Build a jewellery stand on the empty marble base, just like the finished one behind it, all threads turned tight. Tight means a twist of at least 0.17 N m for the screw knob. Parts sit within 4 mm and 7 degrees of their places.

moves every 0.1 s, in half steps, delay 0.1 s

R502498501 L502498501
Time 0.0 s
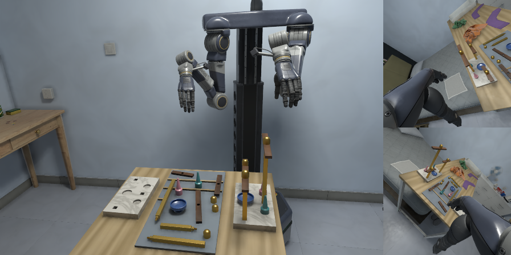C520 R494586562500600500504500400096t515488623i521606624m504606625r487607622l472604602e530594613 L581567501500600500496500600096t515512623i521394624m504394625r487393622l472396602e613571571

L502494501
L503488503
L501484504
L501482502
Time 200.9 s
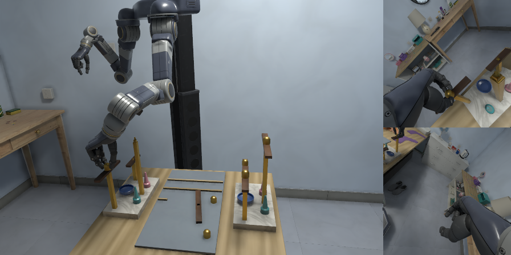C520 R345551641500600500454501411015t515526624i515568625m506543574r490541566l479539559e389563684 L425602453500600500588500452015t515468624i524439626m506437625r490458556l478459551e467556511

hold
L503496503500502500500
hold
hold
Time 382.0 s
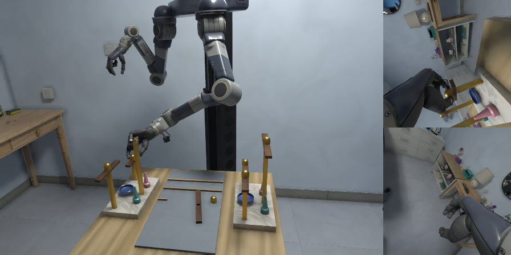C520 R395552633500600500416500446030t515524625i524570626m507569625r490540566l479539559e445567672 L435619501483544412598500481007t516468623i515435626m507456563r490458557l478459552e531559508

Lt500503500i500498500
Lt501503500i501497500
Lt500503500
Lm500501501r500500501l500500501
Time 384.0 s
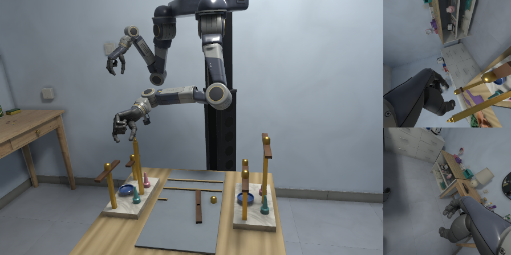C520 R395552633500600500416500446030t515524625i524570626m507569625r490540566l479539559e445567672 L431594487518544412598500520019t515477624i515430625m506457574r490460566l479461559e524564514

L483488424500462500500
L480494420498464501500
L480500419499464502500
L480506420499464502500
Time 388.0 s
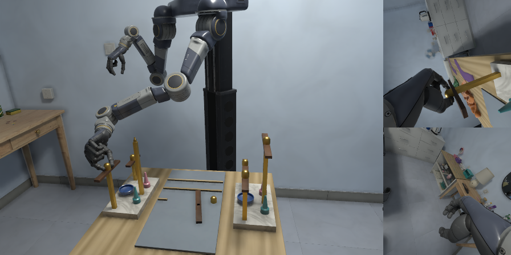C520 R395552633500600500416500446030t515524625i524570626m507569625r490540566l479539559e446567672 L424604454563544436572500570006t516468624i517437625m506456567r491460559l479460554e484553514

L504500501500508500500
L505500503500520500500
L507498502500530500500t502472489m500499498r500499499l500499499
L507500502500534500500e567520481
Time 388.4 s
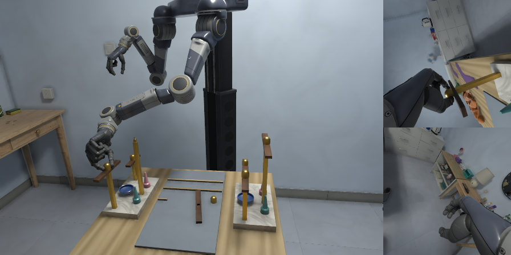C520 R394552633500600500416500446030t515524625i524570626m507569625r490540566l479539559e446567672 L424603454554544428580500560006t516467624i517437626m506456564r490459557l478459552e493556512

L507500502500534500500
L507500502500532500500t502473489i504530487r500499499l500499499
L505500503500526500500
hold
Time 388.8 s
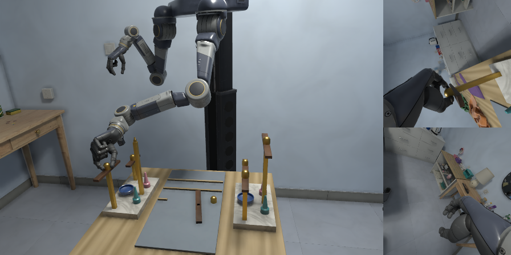C520 R395552633500600500416500446030t515524625i524570626m507569625r490540566l479539559e445567672 L425604454536544417592500540005t516466624i515437625m506455563r490458556l478458551e506560509

Lt501482493i504522491m500499499r500499499
L501498502t500490497i502514495
hold
Lt500494498i501507498
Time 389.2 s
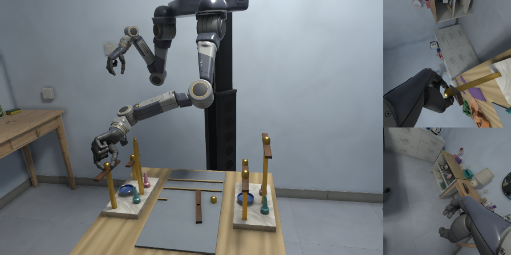C520 R395552633500600500416500446030t515524625i524570626m507569625r490540566l479539559e445567672 L424604454535544417592500539008t516468624i515436625m506455562r490457556l478458551e507560509

Lt500499500i500500501m500501501
Lt500501500i500499500
Lt500502500i500498500
Lt500503499i500497499
Lt500505500i500496500m500500502r500502502l500501501
Lm500501506r500501504l501502505
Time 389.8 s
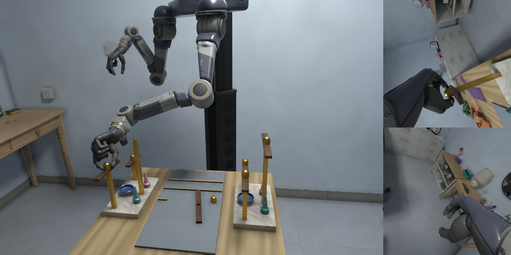C520 R395552633500600500416500446030t515524625i524570626m507569625r490540566l479539559e445567672 L424604454535544417592500539011t516471624i515433625m506456563r490457556l478458551e507560509

Lt499503501i500499500m500500506r500503505l500501503
Lm500500504r500501506l501502505
Lt499501500m500500502l500500503
Lm500500502r500499503
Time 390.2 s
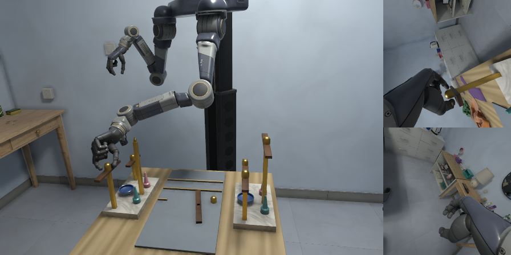C520 R395552633500600500416500446030t515524625i524570626m507569625r490540566l479539559e445567672 L424604454535544417592500539016t515475624i515431625m507456569r490460562l478460556e507560509

Lm500500502r500500502l500500502
Lm500500502r500500502
Lt500504500i500497500m500500502r500500502
Lm500500502
Lm500500502l501501501
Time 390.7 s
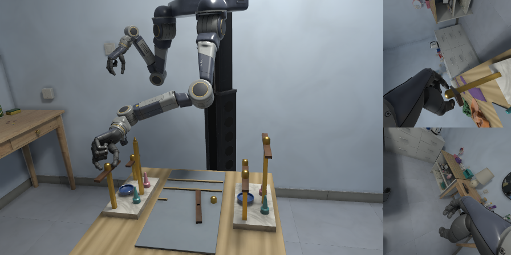C520 R395552633500600500416500446030t515524625i524570626m507569625r490540566l479539559e445567672 L424604454535544417592500539018t515476624i515430625m507456572r490460565l478460559e507560509

Lt500501500m500500502
hold
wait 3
L502492501
L502480501
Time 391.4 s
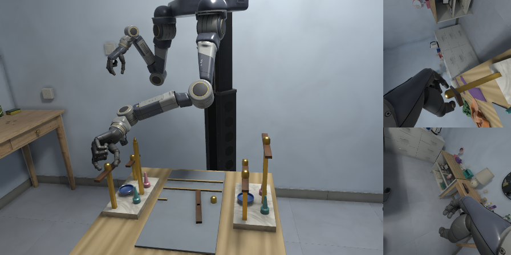C520 R395552633500600500416500446030t515524625i524570626m507569625r490540566l479539559e445567672 L424603454535544417592500539022t515479624i515428625m507456574r490460566l479461560e507560509

L502472499
L502470499
L502476499
hold
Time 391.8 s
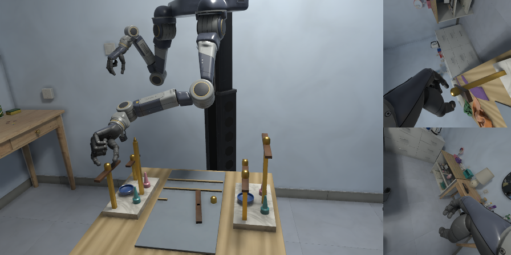C520 R395552633500600500416500446030t515524625i524570626m507569625r490540566l479539559e445567672 L424599454535544417592500539022t515479624i515428625m507456574r490460566l479461560e508560509

hold
hold
Lt500501500i500498500
Lt500508502i499490502
Lt500519502i499479501
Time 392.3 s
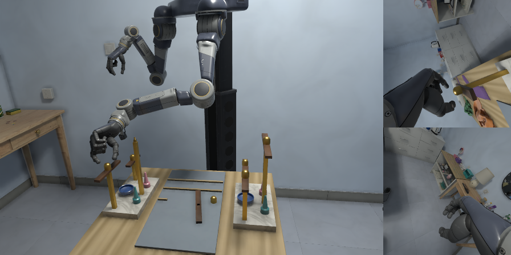C520 R395552633500600500416500446030t515524625i524570626m507569625r490540566l479539559e445567672 L424597454535544417592500539023t515480624i515426626m507456574r490460566l479461560e508559509

Lt500527499i500473498
Lt500524497i501478496
Li501488497
hold
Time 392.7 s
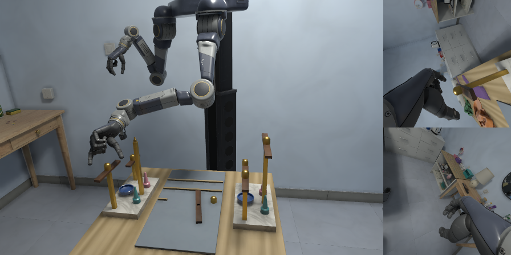C520 R395552633500600500416500446030t515524625i524570626m507569625r490540566l479539559e445567672 L424597454535544417592500539063t515506625i515399625m507456574r490460566l479461560e508559509

hold
hold
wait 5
L512490497503498497500t501494501i500513502
L524480489506496492500t501489501i500518497
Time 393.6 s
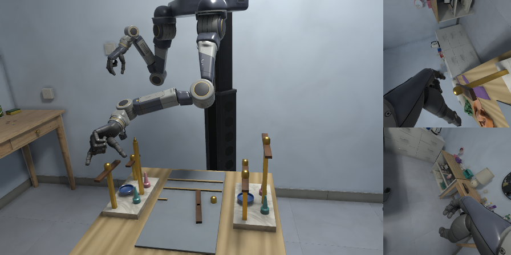C520 R395552633500600500416500446030t515524625i524570626m507569625r490540566l479539559e445567672 L425597454535544417592500539071t515512623i515395624m507456574r490460566l479461560e508559509

L542464478511492487500t500486501i500515495
L559452473516488483500t500488497i501513485
L571452472521486480500t500489490i501511486e522482475
L576462473525488479500t501488483i501510490
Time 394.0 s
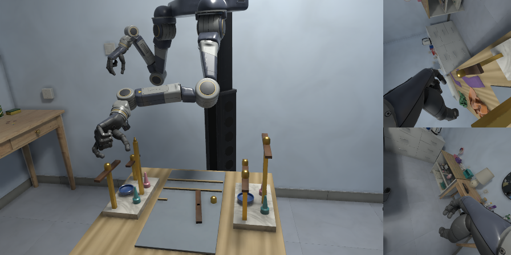C520 R395552633500600500416500446030t515524625i524570626m507569625r490540566l479539559e445567672 L437588449548548426587482545039t516493621i516421611m507456574r490460566l479461560e513557505

L577490477527488478500t501491486i501508497
L578518483528488480500t500489491i500504499
L575532487530490481500t499499500
L575538492531492485500t500496499i501505499m500500498r500500498l500499498
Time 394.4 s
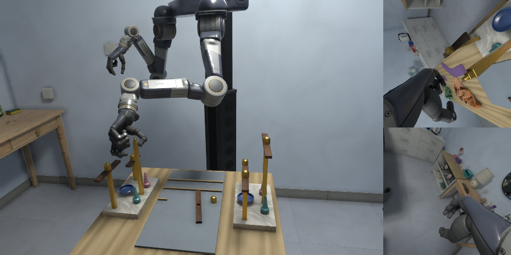C520 R395552633500600500416500446030t515524625i524570626m507569625r490540566l479539559e445567672 L453589445560553440580462546024t516481607i517428608m507456574r490460566l479461560e517556503

L574540498532494489500t500497499i500501500m499500500r499500500l500499500
L573538503535494490500t501495498l500500501
L571536507535496492500t500499499i500501500m500500501l500501501
L567534510536498496500t501499500i500499500e528502505
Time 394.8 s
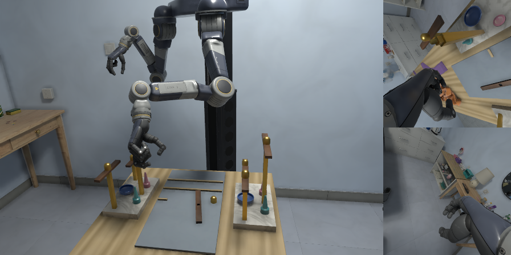C520 R395552633500600500416500446030t515524625i524570626m507569625r490540566l479539559e445567672 L471599446568562459574442535019t517477606i517430607m506456574r490460566l479461560e525558505

L562532514535498501500t500499500i500502500r500500499e531502506
L558530515535500505500i500499500r501500500
L553528519534500509500
L550524522532500512500
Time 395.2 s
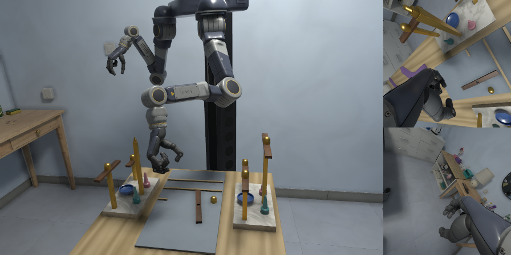C520 R395552633500600500416500446030t515524625i524570626m507569625r490540566l479539559e445567672 L484607450565572478576437519018t517476606i517430607m506456574r490460566l479461560e532559508

L545522521531502516500
L539518520529504521500
L534514518525504524500
L530510517522502527500
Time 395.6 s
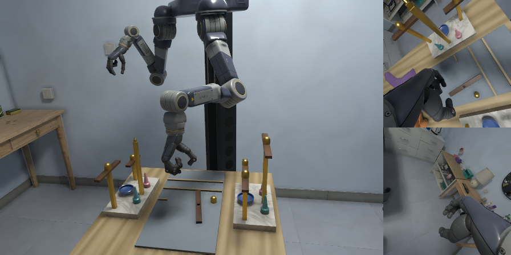C520 R395552633500600500416500446030t515524625i524570626m507569625r490540566l479539559e445567672 L491611454555583492583445505018t517476606i517430607m506456574r491460566l479461560e536561511

L525506514519502530500
L522502511513502534500
L518506505508500535500
L517518502504500536500
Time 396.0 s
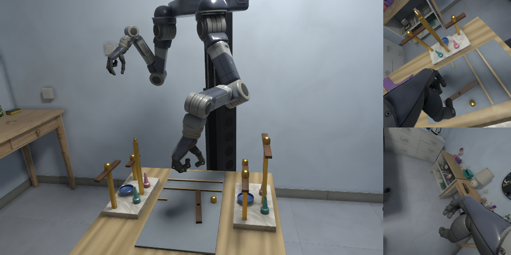C520 R395552633500600500416500446030t515524625i524570626m507569625r490540566l479539559e445567672 L496614457530595503595470498018t517476606i517429607m506456574r491460566l479461560e540564518

L515550496501500533500
L515580494498498530500
L514590492495496528500e497506513
L512584490492496523500e497502503
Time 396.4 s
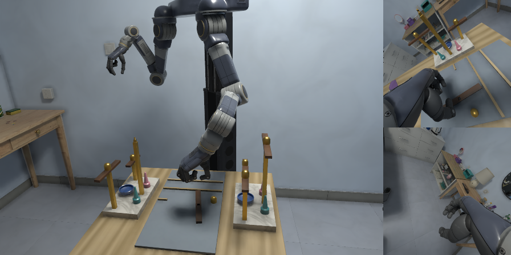C520 R395552633500600500416500446030t515524625i524570626m507569625r490540566l479539559e445567672 L497627456509600503600491498018t517476606i517429607m506456574r491460566l479461560e540566522

L509562495494498514500
L504538501
L501516502
hold
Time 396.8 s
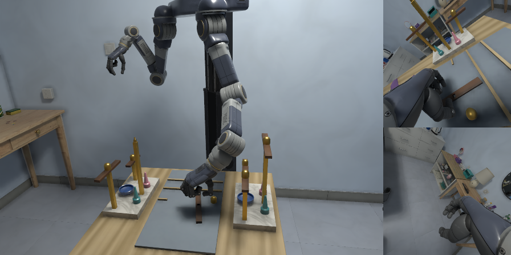C520 R395552633500600500416500446030t515524625i524570626m507569625r490540566l479539559e445567672 L498639454500600500600500500018t517476606i517429607m506456574r491460566l479461560e539566522

L501498502
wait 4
L499498502
hold
L501498502
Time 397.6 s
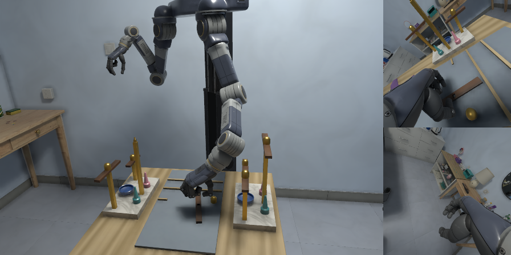C520 R395552633500600500416500446030t515524625i524570626m507569625r490540566l479539559e445567672 L498639454500600500600500500018t517476606i517429607m506456574r491460566l479461560e539566522

hold
hold
L501512502
L501526502
L501538502
